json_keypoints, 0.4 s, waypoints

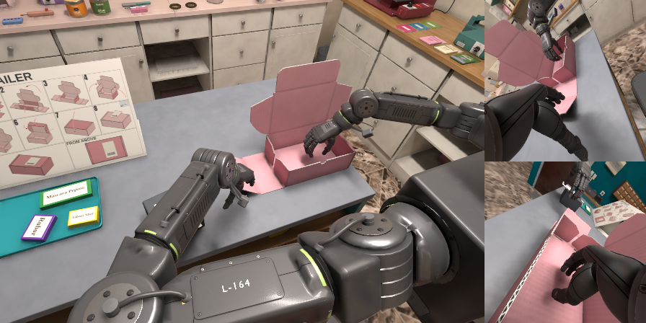R 473 -47 45, -1 0 -100, 18 98 -1, 32, tips 13 17 105, 18 61 105, 4 62 105, -11 62 102, -24 64 91. L 376 267 98, 2 7 -100, -50 86 5, 81, tips 12 11 103, 18 -89 104, 3 -90 105, -10 -90 102, -23 -86 87. Base. Camera 3 441 685, 60 -28 -75, -37 -93 5
{"right": {"points": [474.2, -47.0, 164.7, 468.4, -73.2, 44.9, 477.8, -21.7, 44.6], "thumb": [12.6, 16.7, 104.5], "index": [17.6, 61.4, 105.3], "middle": [3.6, 61.9, 105.3], "ring": [-10.8, 62.4, 102.2], "little": [-23.5, 64.1, 91.4]}, "left": {"points": [373.7, 258.4, 217.8, 351.1, 310.2, 100.6, 401.6, 223.3, 95.6], "thumb": [12.4, 10.6, 102.9], "index": [17.7, -89.5, 104.0], "middle": [3.5, -89.7, 105.1], "ring": [-10.3, -89.8, 101.7], "little": [-23.3, -85.9, 86.9]}, "base": [0.0, 0.0, 0.000]}

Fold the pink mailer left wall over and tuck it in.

{"right": {"points": [472.9, -46.4, 125.9, 467.7, -71.9, 5.9, 477.0, -21.1, 5.8], "thumb": [12.8, 16.3, 104.7], "index": [17.5, 60.6, 105.2], "middle": [3.6, 61.2, 105.5], "little": [-23.4, 64.4, 91.4]}, "left": {"points": [346.5, 312.9, 152.1, 312.4, 362.8, 36.9, 369.1, 280.1, 28.3], "index": [17.7, -89.4, 104.0], "middle": [3.6, -90.1, 104.8], "ring": [-10.3, -90.0, 101.7], "little": [-23.8, -87.8, 85.5]}, "base": [-0.1, 0.1, 0.001]}
